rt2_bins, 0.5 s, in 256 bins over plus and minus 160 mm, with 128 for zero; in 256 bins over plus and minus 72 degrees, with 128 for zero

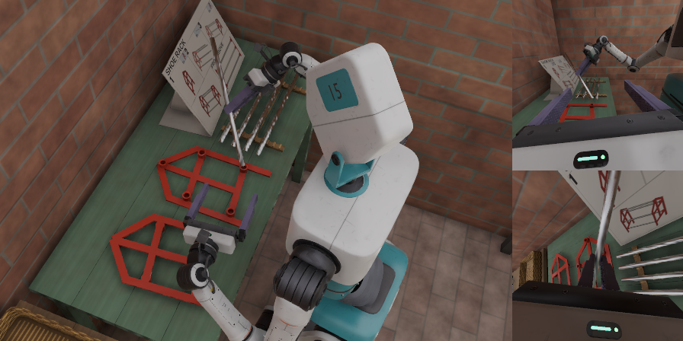R 524 -241 181, 47 53 -71, -17 -74 -66, 15. L 344 56 237, 20 -98 -7, -97 -21 13, 128. Base. Camera -41 686 1424, 25 -51 -82, -86 -50 5

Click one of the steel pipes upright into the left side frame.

0 186 211 158 95 81 171 255 128 128 128 128 128 128 0 128 128 128
